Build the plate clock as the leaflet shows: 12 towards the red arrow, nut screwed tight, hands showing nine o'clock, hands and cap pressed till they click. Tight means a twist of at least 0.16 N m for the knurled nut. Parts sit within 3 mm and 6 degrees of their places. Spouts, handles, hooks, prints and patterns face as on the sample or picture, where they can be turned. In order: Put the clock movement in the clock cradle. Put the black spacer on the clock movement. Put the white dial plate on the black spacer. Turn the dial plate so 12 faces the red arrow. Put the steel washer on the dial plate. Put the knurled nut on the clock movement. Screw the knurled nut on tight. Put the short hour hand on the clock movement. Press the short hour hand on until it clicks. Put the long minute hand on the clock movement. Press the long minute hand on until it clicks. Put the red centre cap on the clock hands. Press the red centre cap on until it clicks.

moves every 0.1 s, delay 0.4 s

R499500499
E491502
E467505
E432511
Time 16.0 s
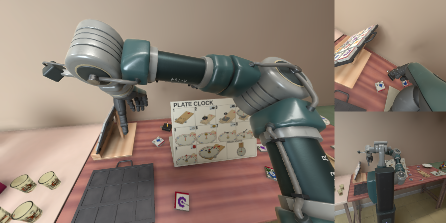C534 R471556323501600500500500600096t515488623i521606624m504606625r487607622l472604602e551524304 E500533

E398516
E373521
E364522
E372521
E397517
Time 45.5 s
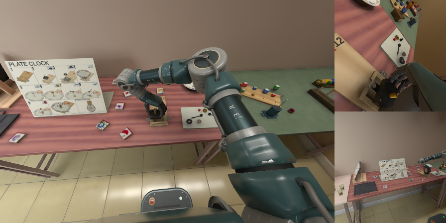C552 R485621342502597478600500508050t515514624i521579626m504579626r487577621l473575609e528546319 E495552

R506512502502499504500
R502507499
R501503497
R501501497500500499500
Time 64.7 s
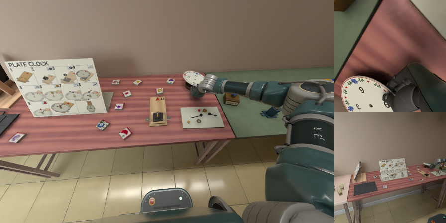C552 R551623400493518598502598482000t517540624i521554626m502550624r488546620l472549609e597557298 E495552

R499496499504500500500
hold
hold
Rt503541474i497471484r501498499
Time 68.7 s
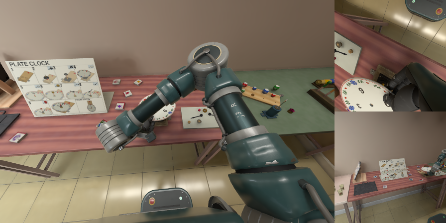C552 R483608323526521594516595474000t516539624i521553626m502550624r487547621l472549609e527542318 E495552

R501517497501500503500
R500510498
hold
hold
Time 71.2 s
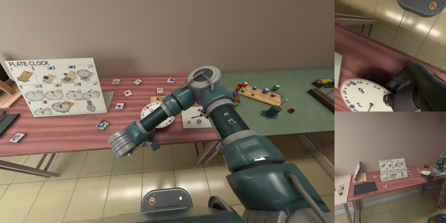C552 R482624322526526593503596472000t515538624i521552625m502550624r487547622l472549609e533559320 E495552

Rt500499500i500502500m499502500r500503500l500504500
R499500499t500496500i500506500m499508500r500507500l500507500
Rt500491499i500510499m500511500r500511500l500514500
Rt500494500m501510500l500512500
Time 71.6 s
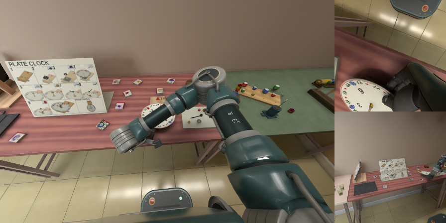C552 R483624322526530592500595469002t515536625i521554626m502552625r487549622l472550609e534559320 E495552

Rt500497500i500505500r500505500l500509501
Rm502502500r500506500
Rm502501500
hold
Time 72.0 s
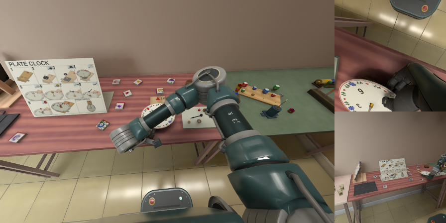C552 R482624323526530592500595469016t515530624i521562625m501561625r487557622l472561609e534559320 E495552

hold
R497499488i500499500
R494497478t500497500i500502500m500503501r500503500l501503500
R492493474497500501500t500492500i500508500m500508501r500508500l501509500
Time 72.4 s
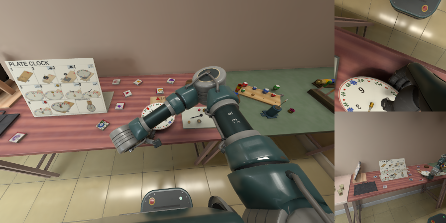C552 R482624323526530592500595469021t515529624i521565626m503564625r487564622l472566610e534559320 E495552

R493488478492500503500t500487500i500513500m500513500r500512500l500513500
R498479492484500506500t500483500i500517500m500516500r501513500l501514500
R503471506476501508500m500513500r500513500l500512499
R506469520471501510500
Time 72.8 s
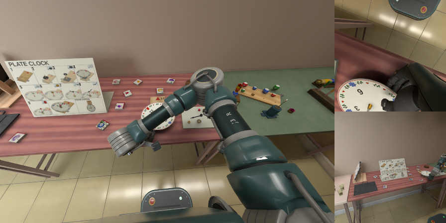C552 R481624317526530592500595469023t515528624i521566626m504566625r487566622l472568610e530560319 E495552

R508473526469501511500
R509480531469502511500
R510487534469502510500l500501500
R509493537469502510500
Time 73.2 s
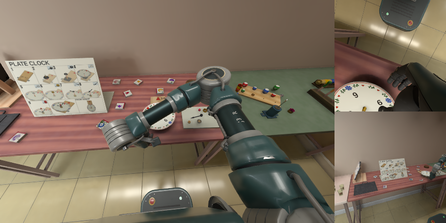C552 R481616315523554581492584446057t515511625i521583626m504583626r487582622l473584609e544557320 E495552

R510498537470502510500
R510502535471502509500
R509506531473501508500
R506508523478501507500
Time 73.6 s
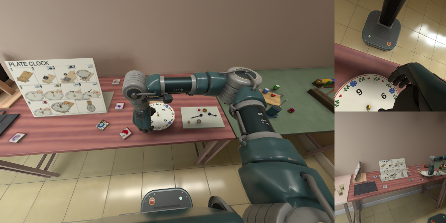C552 R484610327514586549480551416060t515509624i521584626m504585626r487585622l472587609e559561318 E495552

R504509514485501505500
R502506506492501502500
R500502501
hold
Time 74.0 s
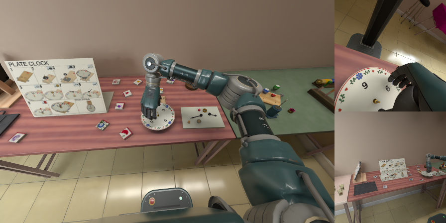C552 R488611339503599510474511404060t515509624i521584626m504585626r487585622l472587609e557567318 E495552

hold
hold
R500511499
R500523498
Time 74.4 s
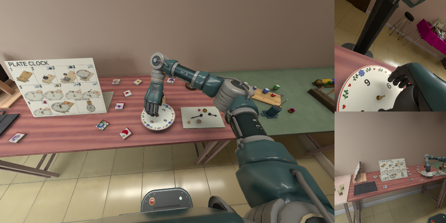C552 R488614341499600499473499404060t515509624i521584626m504585626r487585622l472587609e555569318 E495552

R500528498
R500522499
R499516499
R499510499500501500500
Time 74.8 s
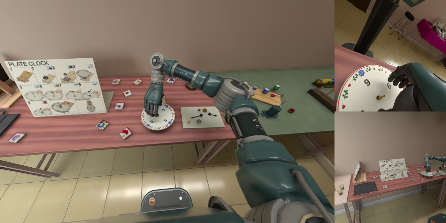C552 R488616341500600500473500404060t515509624i521584626m504585626r487585622l472587609e555571317 E495552

R499505499500507500500
R500505499500514499500
R500505498500520499500
R500505498500525500500
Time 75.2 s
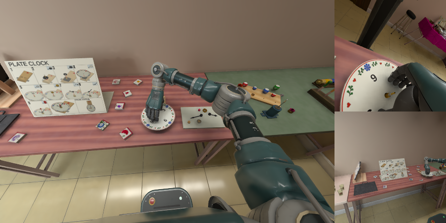C552 R488624341499600500473500404060t515509624i521584626m504584625r487585622l472587609e555573317 E495552

R499505498500527500500m501500500
R500505498500528500500
R499505498500528500500i500501499
R500505498500527500500
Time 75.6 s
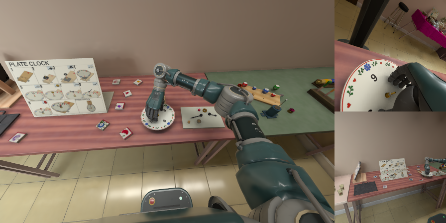C552 R488624341500600500454500411060t515509624i521584626m504584625r487585622l472587609e561575315 E495552

R499505498499523500500
R500504498499518500500i500501500
R500504498499510500500t501502500m499500501
R500504498500504500500t501502500i500500501
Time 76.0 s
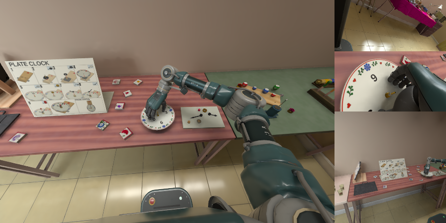C552 R488624341500600500425500434060t514509624i521584625m505584625r487585622l472587609e570576312 E495552

Rt501502500
hold
Ri500499500m500501500
hold
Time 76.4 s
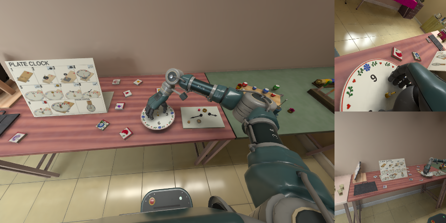C552 R488624341500600500413500451061t514508624i521585625m504584625r487585622l472587609e574576310 E495552

R500501498t501500500i500501499m500503500r500502500
R500496498i500501500m500504501
R500488498t501496500i500506500m500508500r500505500l500504500
R500479499t500491500i500509500m500510500r500509500l500507499
R500476499t499491500m500507499
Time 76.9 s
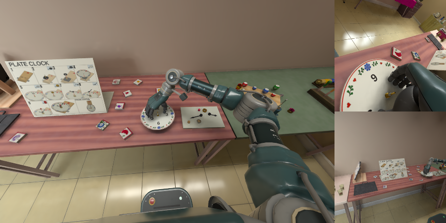C552 R488624340499600500413500451061t515509624i521585625m504584625r487585622l472587609e574576310 E495552

R499478499i500504500m500503500l500504498
R499484499
R499491499
hold
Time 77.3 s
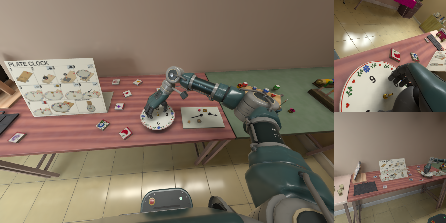C552 R488619340500600500413500451074t516503624i521592625m504593625r487592622l472593608e575573310 E495552

hold
hold
Rm500499500
Rt500497500i498503500m500486497r500493500l500502499
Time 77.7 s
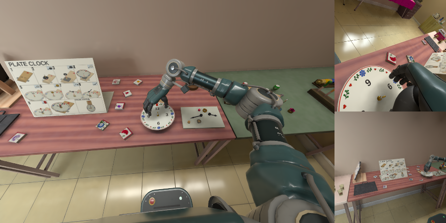C552 R488614340500600500413500451080t515499624i521594625m504595625r487595622l473592608e575571311 E495552

Rt500493500i496507500m501461482r501467491l501484502
Rt500491499i495510499m502454463r502448468l505456491
Rt500492498i496508498m502467457r503456451l507447465
Rm501485470r502479457l504466451
Rt500497499r501495478l501489463
Rm500498493
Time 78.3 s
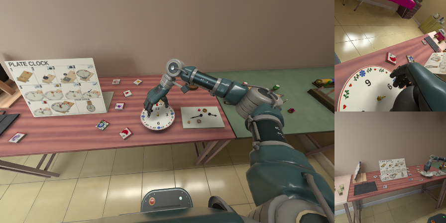C552 R488614340500600500413500451072t515493624i518602625m505558608r488562612l475573610e575572311 E495552

Ri500502499r500500498l501500497
Rr500500498l501500498
Rr500500498
Rr500500498
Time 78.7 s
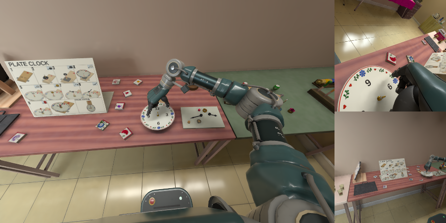C552 R488614340500600500413500451071t515488622i515604624m506543578r490540570l478538563e575572311 E495552

Rt500502501i499500500r500500497l500501498
R501496498500495500500t500512502i499495500
R504491498500487500500t501516501i500489500
R510487497501477500500t500515498i500489498
R517487496501470500500t500511493i500489492
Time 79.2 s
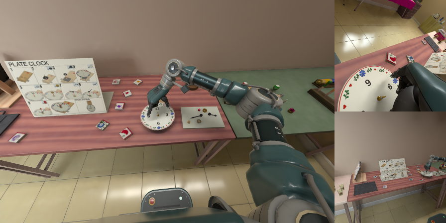C552 R488614340500600500413500451069t515488623i515601625m506543574r490540568l479538561e575572311 E495552

R522489495503465500500t500511486i501488484
R525491494505464500500t501510485i501489484
R526494493507464499500t501510489i501491490
R527496493508465499500t500505494i500497496e504488500
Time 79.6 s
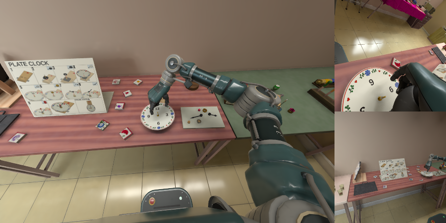C552 R492610339499600501429500429044t515506622i515588623m506543574r490540566l479539559e572569312 E495552

R526498493509465498500t500503498i501496500e507477500
R526498494509465497500t500504499i500496500e510465499
R526499493509465495500t501505499i501494499m500500499r500500499l500500499e510462498
R527498494508465495500t500501500i500498500m500501500r500501500l500500501e508460496
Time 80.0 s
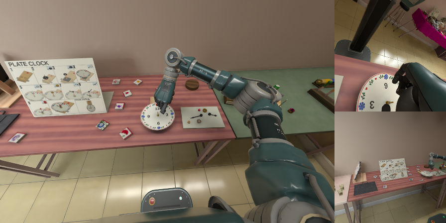C552 R502607337497600508471507404026t516518607i516575608m506543574r490540566l479539559e572566313 E495552

R526499494507465494500t500502500i500496499m500500499r500500499l500501500e506459495
R526501494504465492500t500508498i501491497m500500497r500500498l500501498e502461495
R526501495501465491500t500499500i500501500m501500500r500500501l501500500e499463495
R526503495498465490500t500499500m500500501r500500501l500500501e498469495
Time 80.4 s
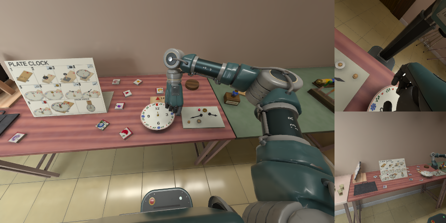C552 R513607336495598518520519404020t517522606i517570607m506543574r490540566l479539559e576552312 E495552

R525504496496465491500e500478495
R525505496494465492500e502489496
R524508496493465493500
R523511496493465495500
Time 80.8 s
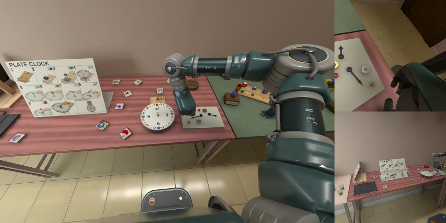C552 R524608334497598519564516425018t516523606i517569607m506543573r490540566l479539559e577537310 E495552

R521514496493465496500
R520517497493465497500
R516519497495465497500
R512521497497465498500e515504492
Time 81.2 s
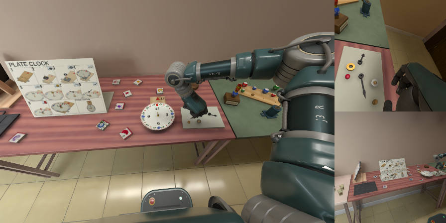C552 R534611333499600509593504464019t516522606i517571607m506543574r490540566l478539560e580534308 E495552

R507520497499470499500e516506492
R504516498500477500500e514510493
R502510499500486500500
hold
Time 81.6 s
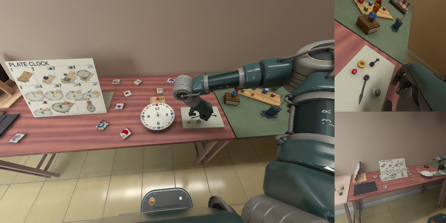C552 R542618331500600500599500511019t516522606i517571607m506543574r490540566l478539560e586537305 E495552

R499500499
hold
hold
R501508502
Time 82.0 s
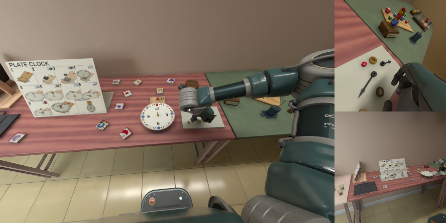C552 R543623331500600500594500534019t516522606i517571607m506543574r490540566l478539560e589539303 E495552

R502516505
R502520505
R500518503
R499514501
R499510500
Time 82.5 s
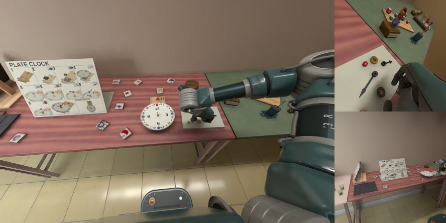C552 R543626332500600500594500533019t516522606i517571607m506543574r490540566l478539560e589541304 E495552

R499505499
R499502499
hold
hold
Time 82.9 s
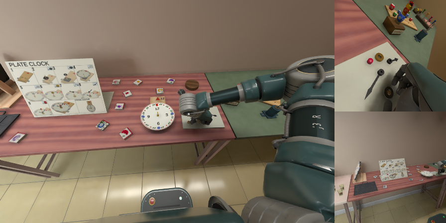C552 R544632333500600500594500533019t516522606i517571607m506543574r490540566l478539560e588544305 E495552

hold
Ri500499500
Rt500503500i500497500m500500499r500500498l501500498
Rt501500500i500499500m500500501r499500500l501500500
Rt500503500i500498500m500500499r500500499l500500499
Rt500501500i500498500m500500501r500500501l500500501
Rt501504500i501495500
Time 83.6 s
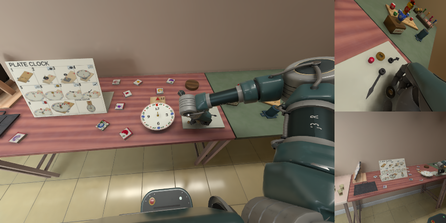C552 R544633333500600500594500533019t516523606i517570607m506543574r490540566l479539559e588545305 E495552

Rt501504500
Ri501495500
Rt500503500i500495500
Ri500498500
Rt500499500
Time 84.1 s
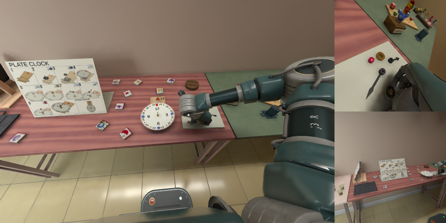C552 R544633333500600500594500533012t517527606i518565607m506543574r490540566l479539560e588545305 E495552

R499500499t500501499i500497498m500500498r500500498l500500498
R499498499t500502499m500500497r500500497
R499495499t500503499i500495498m500500497l501500497
R499492499m500500497r500500497
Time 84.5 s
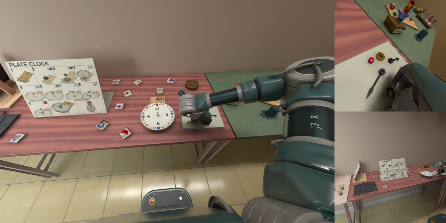C552 R544633334500600500594500533010t517528606i518564608m506543574r490540566l479539560e588545305 E495552

R499491499i501495498m500500497r500500497l501501498
R499489499t500503498m500500497l500500498
R500488499m500500497r500500497l500500498
R500489499
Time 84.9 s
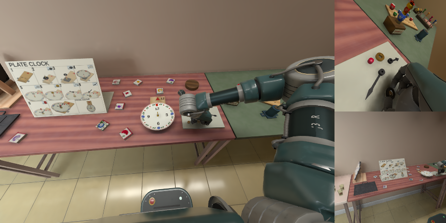C552 R544632333500600500594500533010t517528607i518564608m506543571r490540563l479539557e588544305 E495552

Rm500500497r500501498l500501498
hold
hold
R495487500500494500500m500501499r500501499l500501499
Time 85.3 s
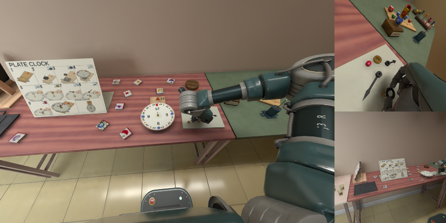C552 R544627333500600500594500533010t517529607i518564608m506543567r490540560l479540554e589542304 E495552

R490473501501488500500
R479461501504481500500e500476494
R468459502507477499500e491474499
R456465503512475499500
